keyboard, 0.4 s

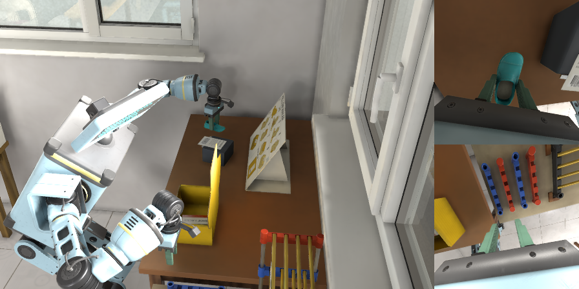R -149 1093 1019, -1 100 0, -17 0 -99, 36. L -21 1179 1954, -1 100 0, -51 0 -86, 41. Base. Camera 1253, 0 55 83, 100 1 0

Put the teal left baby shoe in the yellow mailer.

L> a15 r62 s69 q3 x8
